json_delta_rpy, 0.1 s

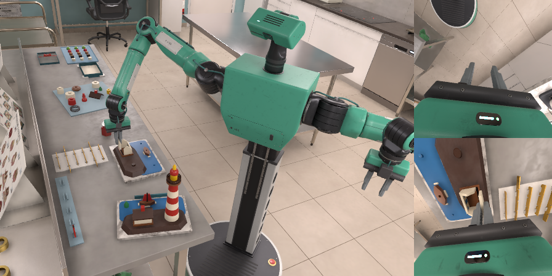R 229 -621 105, 1 0 -100, 82 -58 0, 5. L 305 450 411, 0 -2 -100, 1 100 -2, 40. Base. Camera 1270 295 1085, -76 -33 -56, -46 88 10

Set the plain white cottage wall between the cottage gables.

{"right": {"position": {"x": 0.4, "y": -0.1, "z": -6.8}, "grip": 0.00}, "left": {"position": {"x": 0.3, "y": -0.2, "z": 0.0}}}
